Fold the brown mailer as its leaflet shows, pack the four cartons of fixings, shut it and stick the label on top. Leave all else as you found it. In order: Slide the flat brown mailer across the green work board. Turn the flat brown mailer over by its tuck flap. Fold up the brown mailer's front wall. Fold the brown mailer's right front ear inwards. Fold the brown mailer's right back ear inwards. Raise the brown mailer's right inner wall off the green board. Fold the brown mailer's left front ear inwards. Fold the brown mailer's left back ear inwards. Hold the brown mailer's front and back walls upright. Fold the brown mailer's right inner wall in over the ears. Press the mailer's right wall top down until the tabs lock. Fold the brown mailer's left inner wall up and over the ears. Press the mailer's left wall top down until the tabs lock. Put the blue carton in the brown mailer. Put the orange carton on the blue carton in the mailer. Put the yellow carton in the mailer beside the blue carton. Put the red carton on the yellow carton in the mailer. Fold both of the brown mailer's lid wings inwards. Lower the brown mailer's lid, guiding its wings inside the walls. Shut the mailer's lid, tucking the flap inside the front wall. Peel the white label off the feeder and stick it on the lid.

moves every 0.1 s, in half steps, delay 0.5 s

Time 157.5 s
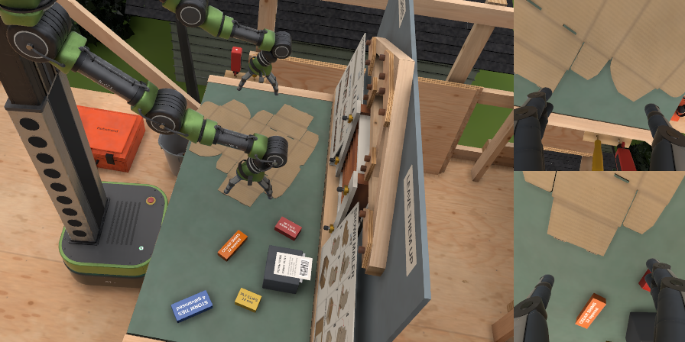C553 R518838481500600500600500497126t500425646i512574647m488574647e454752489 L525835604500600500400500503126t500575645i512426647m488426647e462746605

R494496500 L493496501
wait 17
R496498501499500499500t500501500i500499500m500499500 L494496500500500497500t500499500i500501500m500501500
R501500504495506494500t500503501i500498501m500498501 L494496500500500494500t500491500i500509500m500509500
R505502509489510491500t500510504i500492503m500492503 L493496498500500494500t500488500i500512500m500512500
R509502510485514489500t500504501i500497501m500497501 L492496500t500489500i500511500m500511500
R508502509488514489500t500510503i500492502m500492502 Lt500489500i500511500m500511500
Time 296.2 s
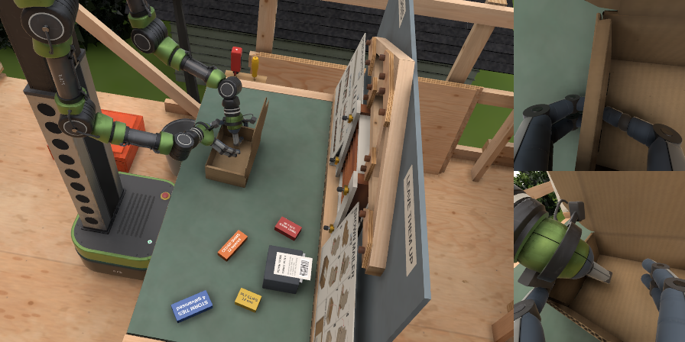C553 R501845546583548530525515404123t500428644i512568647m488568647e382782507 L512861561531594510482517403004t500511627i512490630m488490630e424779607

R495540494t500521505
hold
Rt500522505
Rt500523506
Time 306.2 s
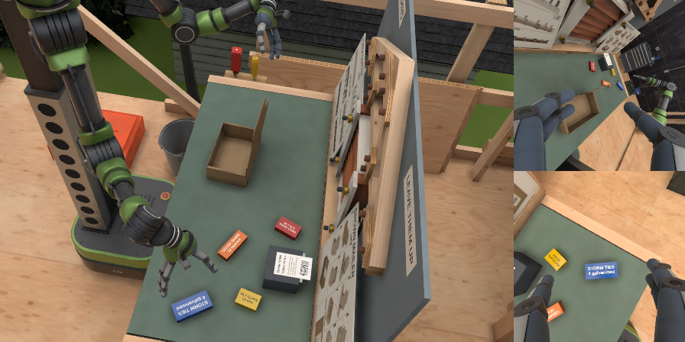C553 R477814388518591464411500455126t500425646i512574647m488574646e408785472 L530769576511556418449432447070t500544646i512457646m488458646e452781622

R499550501e501550499 L497550503e503550500
R499548501e501550499 L497548503e503550500
R499548501e501550499 L497550503e503550500
R499548501e501550499 L497548503e503550500
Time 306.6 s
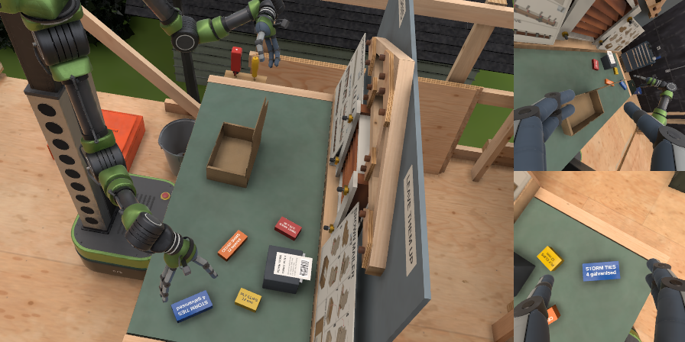C553 R477822388518591464411500455126t500425646i512574647m488574646e408794472 L530778576511556418449432447070t500544646i512457646m488458646e453790622

R499546501e501550499 L499548501e503550500
R499546501e501550499 L499548501e503550500
R497542503e503550497 L499544501e503550500
R497532503e504546496 L499534501e506544500
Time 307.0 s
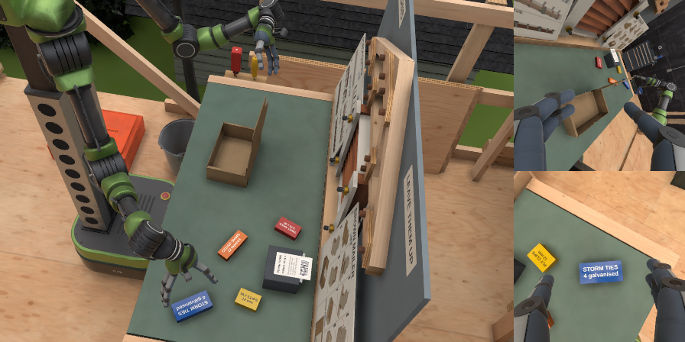C553 R477831388519591464411500455126t500425646i512574647m488574646e408803472 L530787576511556418448432447070t500544646i512457646m488458646e453799622

R499518501e503530497 L497518503
R499506501
hold
hold
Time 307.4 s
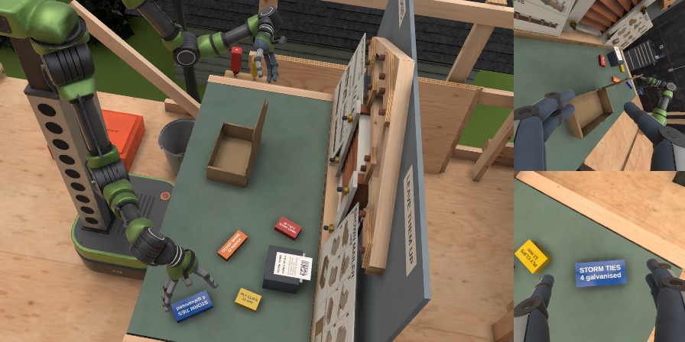C553 R477839388519591464411500455126t500425646i512574647m488574646e409812472 L530795576511556418449432447070t500544646i512457646m488458646e453808622

R497514503
R498534504500502500500
R498568507
R498590507
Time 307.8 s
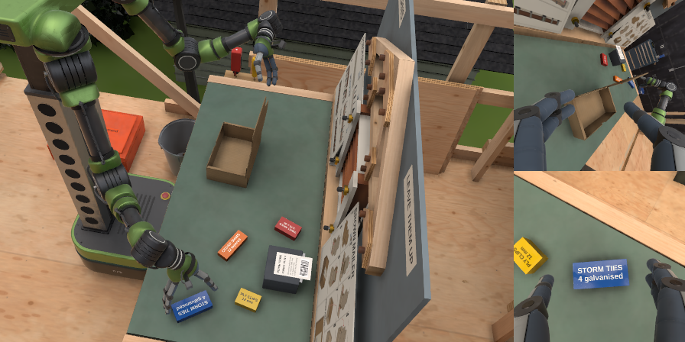C553 R477841388519591464411500455126t500425646i512574647m488574646e409816471 L529797576511556418448432447070t500544646i512457646m488458646e453812622

R497578505500502500500
R497550503
hold
hold
hold
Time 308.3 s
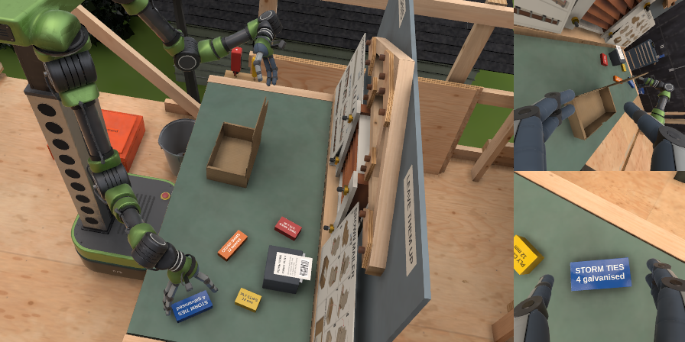C553 R477849389518592464410500455126t500425646i512574647m488574646e407817474 L530797576511556418449432447070t500544646i512457646m488458646e453812622

Rt500504500i500496500m500495500
Rt500512500i500488500m500487500
hold
Rt500510500i500490500m500494500
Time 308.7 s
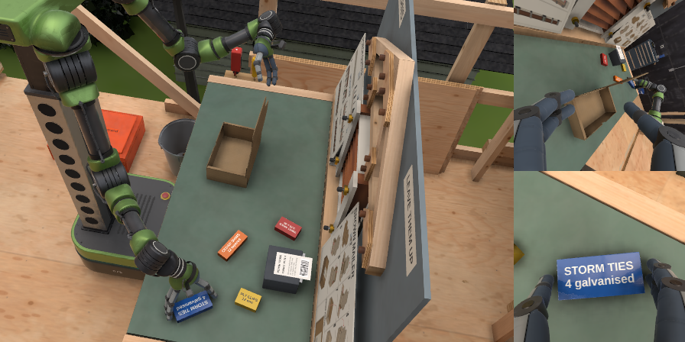C553 R477857389518592464410500456126t500425646i512574647m488574646e407818475 L530797576511556418449432447070t500544646i512457646m488458646e453812622

Rt500499499i500501499m500499500
Rt500502501i500499501m500497501
R499498501t500506502i500495502m500493502
Rt500509503i500493502m500492502
Rm500492502
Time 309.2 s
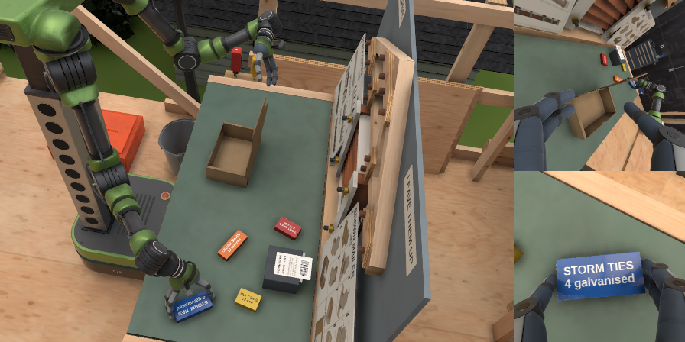C553 R477858389518592464410500456112t500435645i512564647m488564646e407818475 L530797576511556418449432447070t500544646i512457646m488458646e453812622

Rt500509502i500493501m500491502
hold
Rt500508501
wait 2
R499498501
R499492501
R499480501
R499458501
R499438501
R497422503
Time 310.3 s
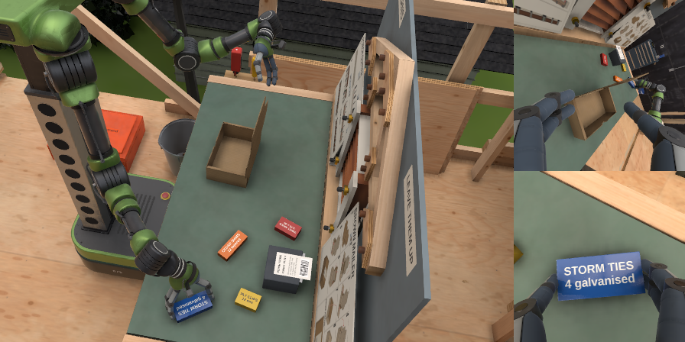C553 R477857389517592464410500456111t500436646i512564647m488564647e407818475 L530797576511556418449432447070t500544646i512457646m488458646e453812622

R497418503
R499438501
R499466501
hold
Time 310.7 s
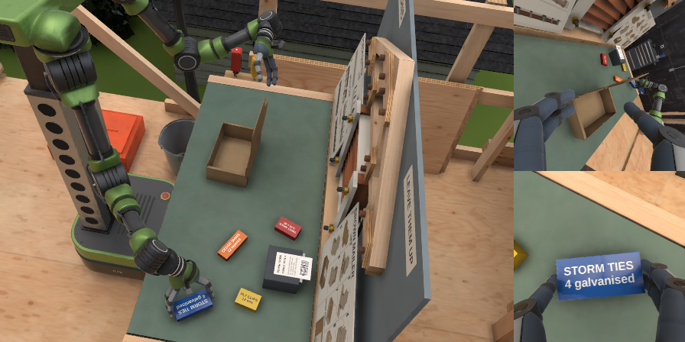C553 R477852389518591464410500456111t500436646i512563647m488563647e407817474 L530797576511556418449432447070t500544646i512457646m488458646e453812622

hold
hold
R500492530500496500500
R501486561500490500500
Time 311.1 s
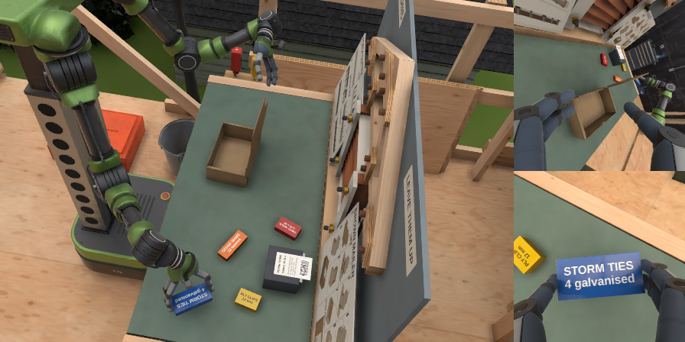C553 R477841389518591464410500456111t500436646i512563647m488563647e408816472 L530797576511556418449432447070t500544646i512457646m488458646e453812622

R501478603499482501500
R503472635499476501500
R504470655500474500500
R507470660500472500500
R510472661500472500500
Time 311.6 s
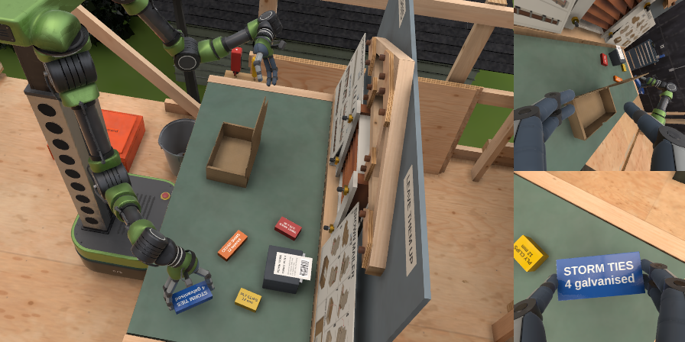C553 R477841393518592464411500454111t500436646i512563647m488563647e408817474 L530797576511556418449432447070t500544646i512457646m488458646e453812622

R512476661500472500500
R515478661501472501500
R520482660503472500500
R524484659503472500500
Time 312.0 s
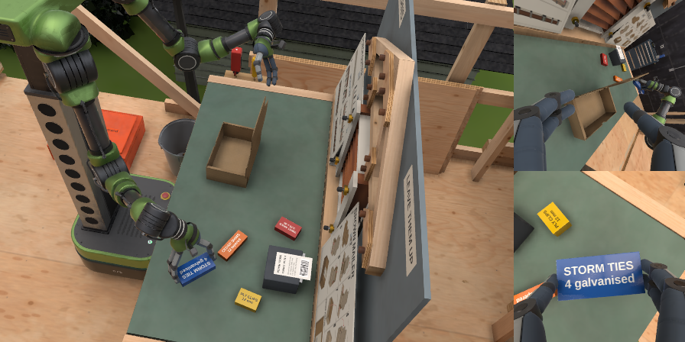C553 R479835421524591467420499440111t500436646i512563647m488563647e403822487 L529797577511556418449432447070t500544646i512457646m488458646e453812622

R530488659501472499500
R534492658500470500500
R540496658501470499500
R545500655501470499500
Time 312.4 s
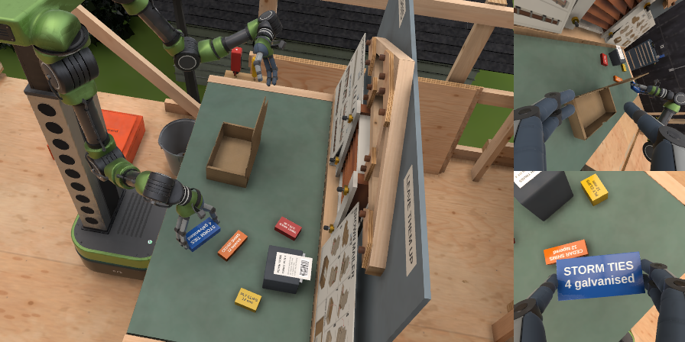C553 R482832449529591471431499428111t500436646i512563647m488563647e397824498 L530797577511556418449432447070t500544646i512457646m488458646e453812622

R550504654501472499500
R553508652503472500500
R557508650503472500500
R560512651503472500500
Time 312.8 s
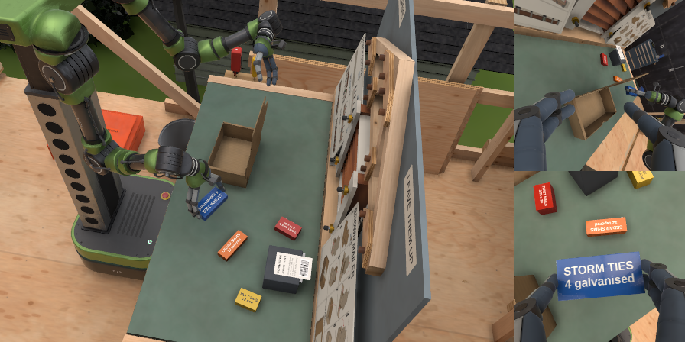C553 R489831476533591476445499417111t500436646i512563647m488563647e393825504 L530797577511556418449432447070t500544646i512457646m488458646e453812622

R563514648501472499500
R559522638503474497500
R554532623503476497500
R543552596501480499500
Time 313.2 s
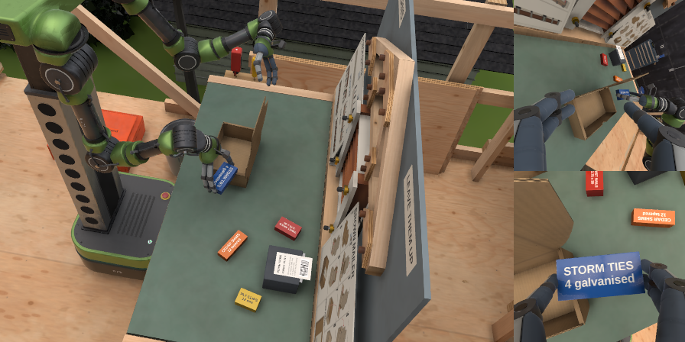C553 R498833502536592482459499409111t500436646i512563647m488563647e396825506 L530797577511556418449432447070t500544646i512457646m488458646e453812622

R532572568501486499500
R518586538
R508590517
R501572504
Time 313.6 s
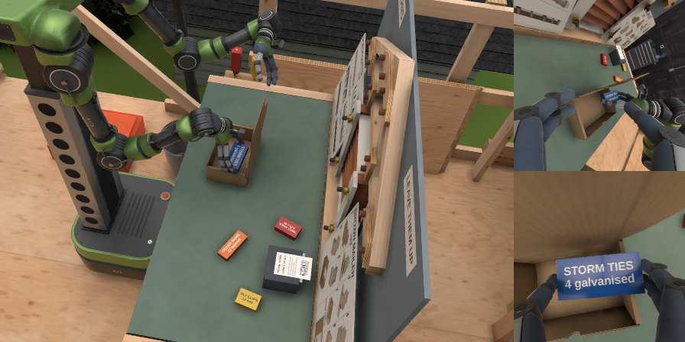C553 R508836523538592488472499404111t500436646i512563647m488563647e404824508 L530797577511556418449432447070t500544646i512457646m488458646e453812622

R499548499t500507502i500496501m500494501
R499524499t500502500i500499500m500498500
Rt500499500i500501500m500501500
Rt500498500i500502500m500502500
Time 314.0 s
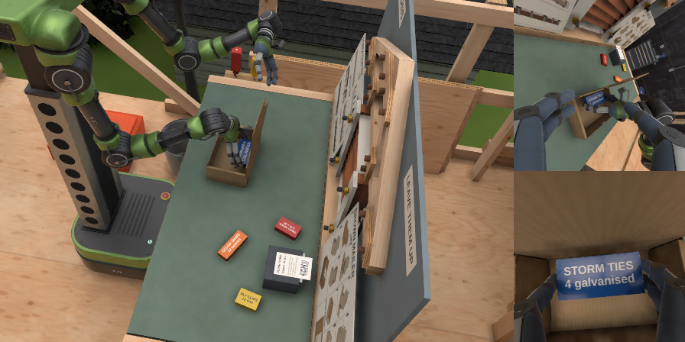C553 R512850532539592490478499403111t500436646i512563647m488563647e404824509 L530797577511555418449432447070t500544646i512457646m488458646e453812622

R497498500t500497500i500503500m500503500
Rt500496500i500504500m500504500
Rt500494500i500506500m500506500
Rt500495500
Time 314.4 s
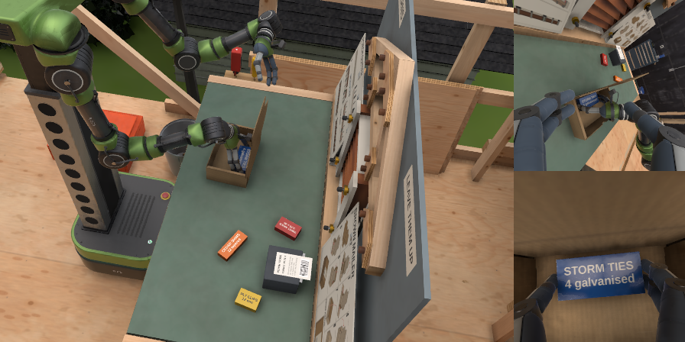C553 R512857532540591491477500403112t500435646i512564647m488564647e402824509 L530797577511555418449432447070t500544646i512457646m488458646e453812622

Ri500503500
hold
Rt500499500
hold
hold
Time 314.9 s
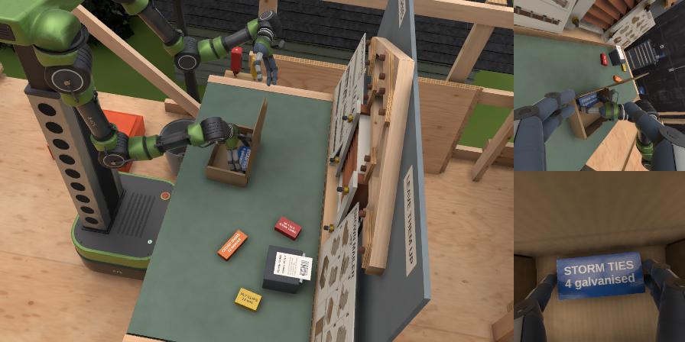C553 R512857533540591491478500403126t500426646i512572647m488572646e402824509 L530797577511555418449432447070t500544646i512457646m488458646e453812622

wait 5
R497498497
hold
hold
hold
R499472499
R496440498t500501500i500499500m500499500
R491398492m500499500
R478374485500502500500m500500501
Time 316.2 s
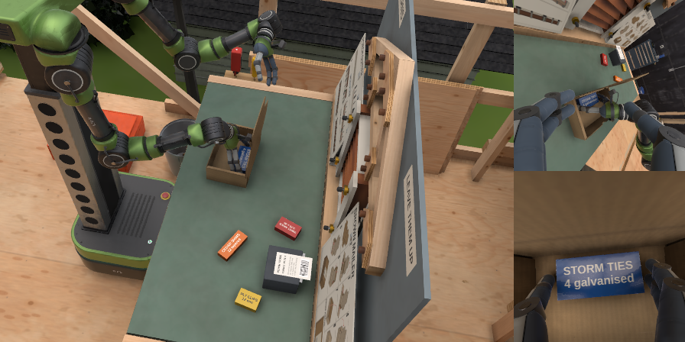C553 R512856532540591491478500403126t500426646i512572647m488572646e402824509 L530797577511555418449432447070t500544646i512457646m488458646e453812622

R459368467500506500500i500501500m500501500
R438376448500510500500i500501500
R416392427500512500500
R404406411499514501500
R402420394500518503500
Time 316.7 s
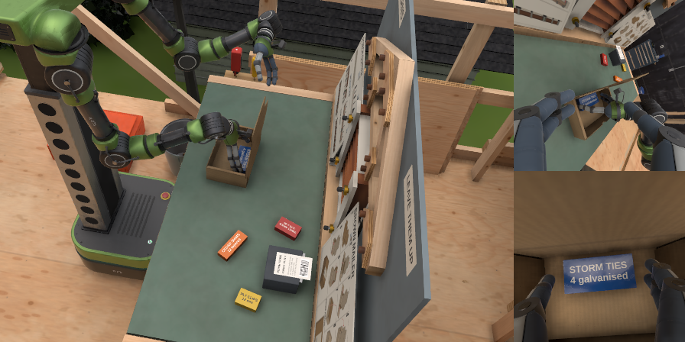C553 R511842531540591491477500403126t500427646i512571647m488571647e405824509 L530797577511555418449432447070t500544646i512457646m488458646e453812622

R410432382500520503500
R426450370500522503500
R445470358499522501500
R471500351499522501500
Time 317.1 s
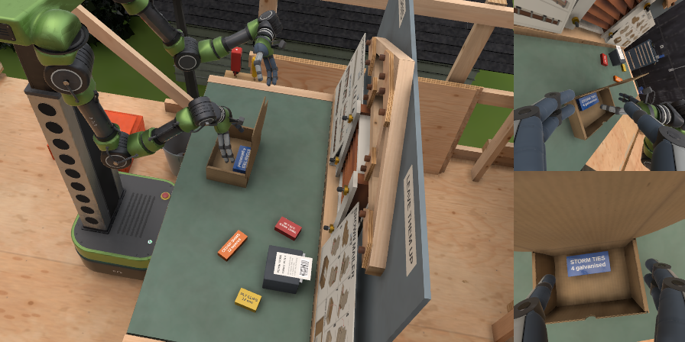C553 R501824522540591489472501404126t500427646i512572647m488572647e403824507 L530797577511555417449432448070t500544646i512457646m488458646e453812622

R496524348499520501500
R522548351499518501500
R542564358497518500500
R557578366499516499500
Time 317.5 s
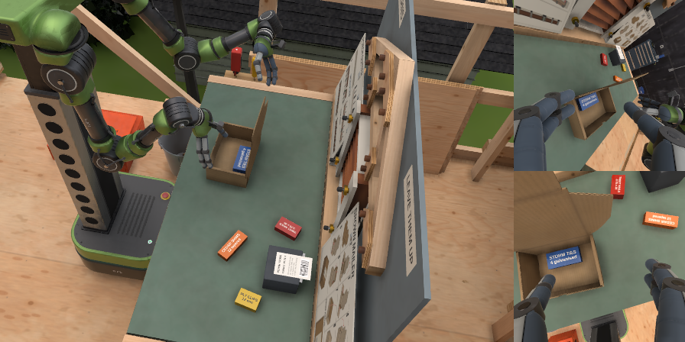C553 R485812499537591484460501408126t500427646i512572647m488572647e400824504 L529797577511555418449432447070t500544646i512457646m488458646e453812622

R564586373499516499500
R570592378499516499500
R571592385497514500500
R562580404497512500500
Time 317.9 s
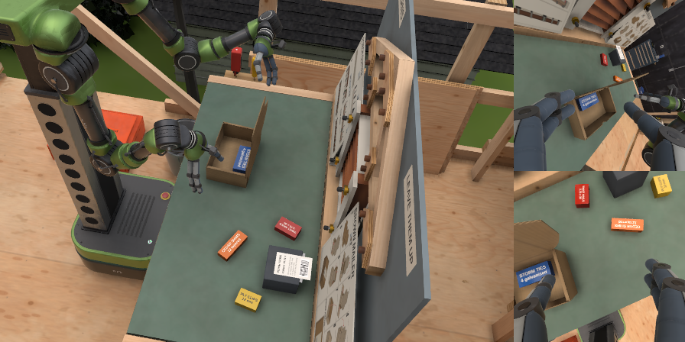C553 R486817476535592481451500413126t500427646i512572647m488572647e401824500 L530797577511555418449432447070t500544646i512457646m488458646e453812622

R549562426499508499500
R528538456499506499500
hold
R502504496
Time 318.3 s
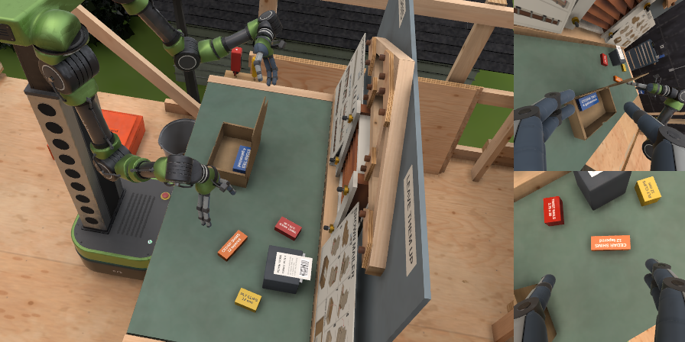C553 R498832454533592478443500418126t500427646i512572647m488572647e407822493 L530797577511556418449432447070t500544646i512457646m488458646e453812622

hold
hold
hold
hold
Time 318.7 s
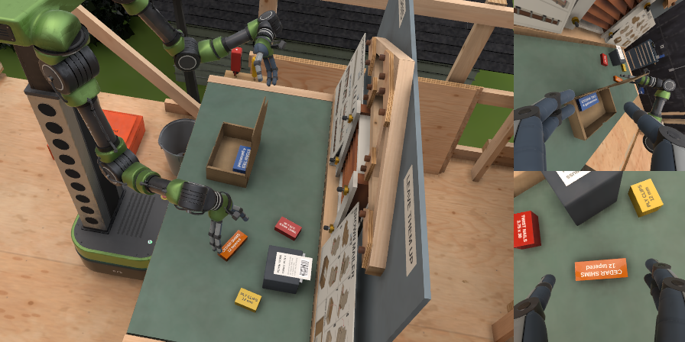C553 R506842442532592476440500420126t500427646i512572647m488572647e411821490 L530797576511556418449432447070t500544646i512457646m488458646e453812622

hold
R499500501
hold
hold
R499512501
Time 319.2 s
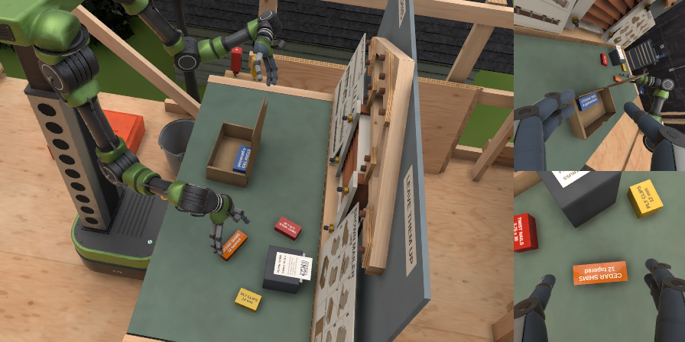C553 R506843442532591475439500421126t500427646i512572647m488572647e411821490 L530797577511556418449432447070t500544646i512457646m488458646e453812622

R499530501
R497560503
R497580503
R497572503
R499546501
R499520501
hold
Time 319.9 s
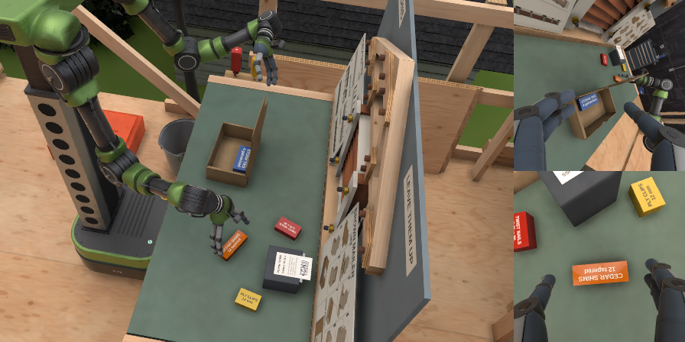C553 R506846442532591475439500421126t500427646i512572647m488572647e410821491 L530797577511556418449432447070t500544646i512457646m488458646e453812622

hold
Rt500504500i500496500m500496500
Rt500512500i500488500m500488500
hold
